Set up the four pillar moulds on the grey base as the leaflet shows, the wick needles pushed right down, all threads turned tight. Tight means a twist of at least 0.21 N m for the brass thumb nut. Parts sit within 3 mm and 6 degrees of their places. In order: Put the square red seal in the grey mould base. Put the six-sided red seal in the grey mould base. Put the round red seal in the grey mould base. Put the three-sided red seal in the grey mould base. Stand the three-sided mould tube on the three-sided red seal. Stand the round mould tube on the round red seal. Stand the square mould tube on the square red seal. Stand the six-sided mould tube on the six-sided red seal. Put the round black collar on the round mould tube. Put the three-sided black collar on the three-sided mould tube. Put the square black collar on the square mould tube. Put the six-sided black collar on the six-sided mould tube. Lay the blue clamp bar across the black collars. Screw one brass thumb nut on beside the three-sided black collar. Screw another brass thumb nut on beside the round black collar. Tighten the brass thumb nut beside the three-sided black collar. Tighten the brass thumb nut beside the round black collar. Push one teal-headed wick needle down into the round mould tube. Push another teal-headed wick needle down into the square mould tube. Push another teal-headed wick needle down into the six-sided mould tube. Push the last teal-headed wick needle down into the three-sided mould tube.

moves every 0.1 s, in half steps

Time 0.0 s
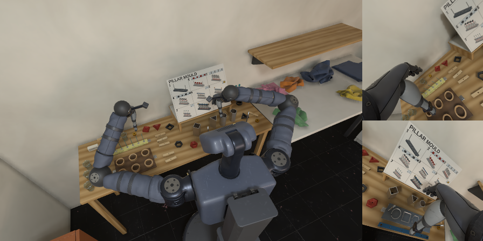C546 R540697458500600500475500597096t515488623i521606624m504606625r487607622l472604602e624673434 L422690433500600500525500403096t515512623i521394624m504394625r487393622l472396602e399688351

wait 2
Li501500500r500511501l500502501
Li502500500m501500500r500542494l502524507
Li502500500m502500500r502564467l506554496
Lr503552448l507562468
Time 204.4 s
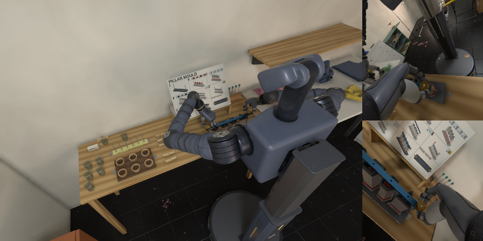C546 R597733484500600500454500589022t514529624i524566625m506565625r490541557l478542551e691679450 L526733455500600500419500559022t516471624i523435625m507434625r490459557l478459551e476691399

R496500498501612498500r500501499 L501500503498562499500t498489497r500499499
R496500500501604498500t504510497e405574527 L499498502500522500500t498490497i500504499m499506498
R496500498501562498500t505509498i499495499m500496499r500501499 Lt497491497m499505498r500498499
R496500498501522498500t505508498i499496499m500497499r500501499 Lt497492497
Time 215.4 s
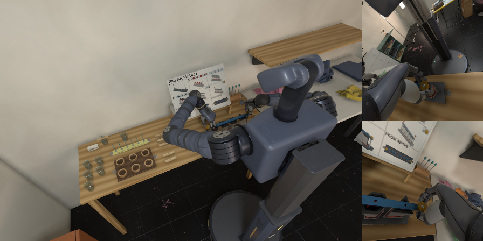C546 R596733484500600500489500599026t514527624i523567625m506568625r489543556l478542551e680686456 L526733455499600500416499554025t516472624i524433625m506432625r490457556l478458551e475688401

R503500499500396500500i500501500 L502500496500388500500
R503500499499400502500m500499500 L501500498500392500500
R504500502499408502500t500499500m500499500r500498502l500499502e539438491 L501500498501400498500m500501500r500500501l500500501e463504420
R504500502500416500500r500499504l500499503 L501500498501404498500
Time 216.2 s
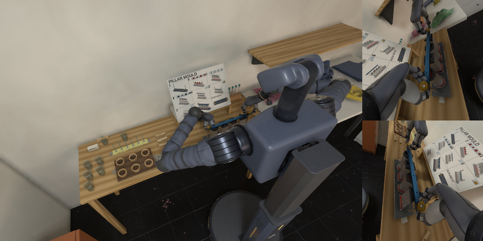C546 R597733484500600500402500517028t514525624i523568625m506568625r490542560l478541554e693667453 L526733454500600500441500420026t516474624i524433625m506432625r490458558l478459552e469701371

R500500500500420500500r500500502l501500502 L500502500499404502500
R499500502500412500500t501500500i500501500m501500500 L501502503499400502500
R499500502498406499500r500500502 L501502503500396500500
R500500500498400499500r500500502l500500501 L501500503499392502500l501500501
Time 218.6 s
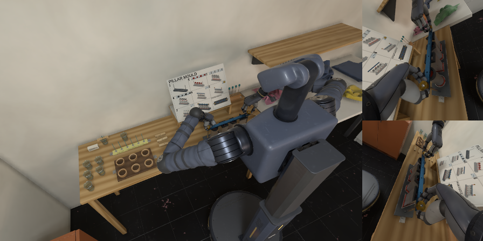C546 R597733484501600500400501499021t514529624i524565625m506565625r490540562l479539556e691668455 L526733454499600500431499428020t516470624i524435624m506434625r491459561l479460555e468700372

R497500496502574501500t503514496i498494498m500493497r500500497l501501498 L497500501499606497500t499481494i499507498m500511496r499500497l500500498
R497500496500572500500t503513497i498495499m500493498l500500498 L499500502501610498500t499484495i499506498m500509497l500500498
R497500496500574500500t504512497m500494498r500501497l500500498e504522488 L499500502500612500500t498487496i499505498m500508497r500499497l500500498
R497500496500580500500t504512497i499496499l500500498 L499500502500610500500t498489497i499504499m500507498l500499498
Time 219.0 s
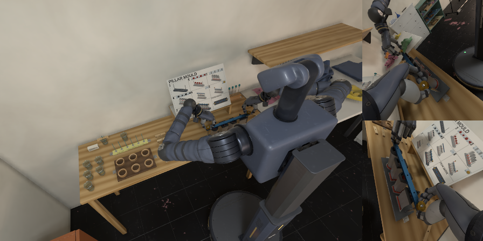C546 R597733484501600500414501551022t514529624i523565625m506565625r490540559l479540553e694669452 L526733455500600500400500500021t516470624i524435624m506434625r490459558l479460553e471695387

R496500498500590500500t504511497r500501498l500501498 L499500502500610500500t498490497i499503499r500499498
R496500498503602499500t504510498m500494498r500501499 L502500501500612500500r499499499l500499499e540460593
R496500500503610499500i500496499r500501499l500501499 L502500501499590502500r499499499l500499499e527450575
R496500500500614500500r500501499 L499498502499544502500t498488497
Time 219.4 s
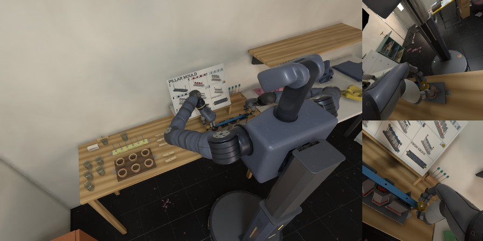C546 R597734484500600500470500595022t514528624i523565625m506565625r490542557l478541551e685681454 L526733455500600500427500569022t516471624i524435624m507434625r490458557l478459551e478687404

R496498498501590498500m500495498r499501499e417558529
R495498497501546498500 Lt498487496i499505499m499508497r500499499
Rt504510498r500501500
Rt504509498i499497499 Lt498488497
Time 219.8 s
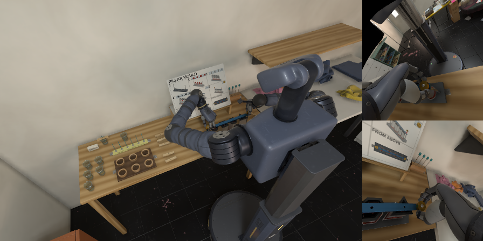C546 R597734483500600500511500599022t514529624i524565625m506566625r490542556l478542551e675688458 L526733455500600500431500572021t516470624i523434625m506434626r490457556l478458551e478687406

hold
R496500500501500498500t502504499i500498500m500497499 L500500500500502500500t499494499i500502500m500504499
Rt499500500i500499500m500499500 Lt500499500i500499500m500500501
R497500501500476500500t500499500i500501500m500502500r499500500 L500500500500476500500t500501500i500498500m500498500
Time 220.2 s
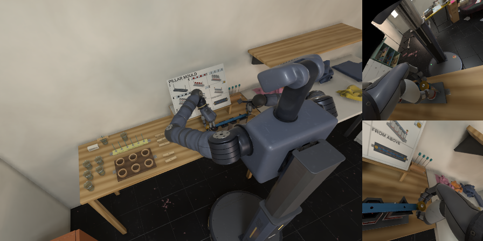C546 R596734484500600500512500599023t514528624i524566625m506566626r490543556l478542551e674688458 L526733455500600500431500573023t516471624i524434625m506433626r490457556l478458551e478687406

R498500499500434500500t500498500i500502500m500502500 L501500498500430500500t500501500
R499500497500404500500 L500500496500398500500e452518423
R504498497500394500500i500501500m500501500 L500500496500388500500
R503498499500398500500i500499500 L501500498500390500500t500500499
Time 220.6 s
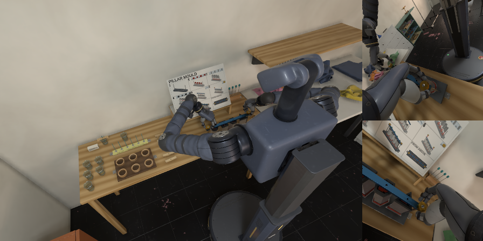C546 R596734483501600500452501588027t514526624i524568625m506568626r489543556l478542551e688677453 L526733455499600500401499516026t516473624i524432625m506432626r490457556l478458551e470690392

R502500501499408502500i500499500e537440490 L501500498500398500500i500501500
R504500502499416502500t500499500r500499500 L501500498501404498500
R503498504499424502500 L503502499501406498500i500502500e494528434
R502500501499428502500 L503500499500404500500e519556442
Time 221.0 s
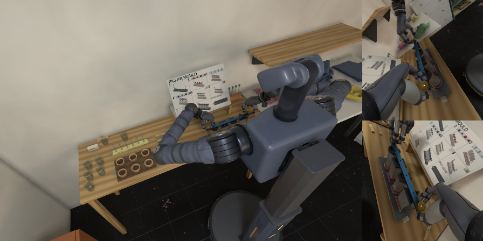C546 R597734484501600500409501542029t514525624i524569626m506569626r490542556l478541551e693667452 L526733455500600500416500445026t516473624i524433625m506432626r490457556l478458551e465694376

R501500498500428500500 L501500498500404500500
R501500494498428499500i501496499 L501500498500404500500t500499500e533550472
R500502491498422499500i501494499 L503500499500404500500t501498500
R500502487496410498500i501493498 L504498497500402500500
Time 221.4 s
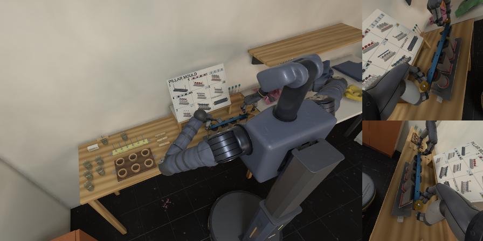C546 R596733486500600502400500491030t514525624i521572626m506569626r490542556l478541551e690667456 L526734455501600499473499404026t516474624i524434625m506432626r490457556l478458551e472705370

R503502481496400498500i502491498 L504498497499398502500t501497500
R507502479495394497500i504491498 L504498497499392502500
R511502474493390496500i505490498e422514547 L506496497501400503500
R513500484498390499500i503496499r500500501l500499501e414506548 L509496496501442503500t503494499
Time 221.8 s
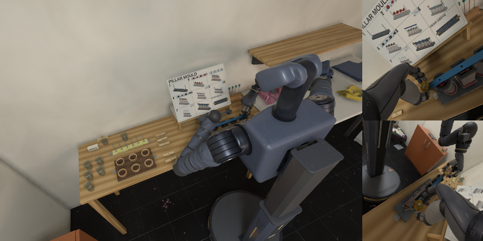C546 R596733484499600501433500426027t514525624i524566625m506568625r490542556l478541551e676671465 L526733455501600501546500411027t515474624i524434625m506432626r490457556l478458551e489717376

R505500498499404497500i502497499
R495500504499444497500 L499504502497498501500t501499500
R496500503499480497500i501499500 Lt499501500
Ri500499500
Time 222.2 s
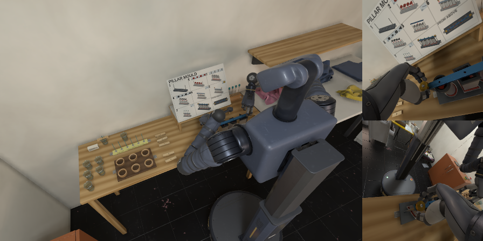C546 R596733484499600500472500404027t514525624i526565624m506568625r490542557l478541552e666671470 L527733455501600500553500415025t518472624i524434625m506432626r490457556l478458551e492718377

R503500499i499499500
Rt501502500i498501501m500499500r500498509l501499508 Lt498501500i500499500m501501499r500503510l501503509
Rt501509498i497498500m500496498r500499508l501499507 Lt499493498i499504499m500505498r500502509l501503507
R500500500501516498500t502518495i497493498m500491497r500500504l501500503 L498502499500516500500t500489498i499506499m500507498r500501504l501501503
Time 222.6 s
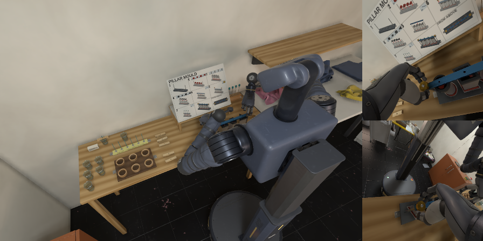C546 R597733484500600500472500404025t515527624i524567625m506567625r490540564l478539557e666671470 L527733455500600500553500415024t516472624i524434625m506432625r490460563l479461557e492718377

R501500498501558498500t502524492i498489497m500488496r500500497l501501498 L498500499499558502500t500488497r500500497l501499498
R501500498500596500500t502517495i499491497m500492497r500500497 L499500497499594502500t500487497i500505499r500500497
R501500498502612501500t502517495i499491498m500492498r500500497l501500498e587484453 L497500496500610500500t500484496i499506499m500506498r500500497l500500498
R499500497502612501500t503519494i498490497m500491497r500500497l500500498 L496500498499612497500t500484495i499506498m500507497r500499497l500500498
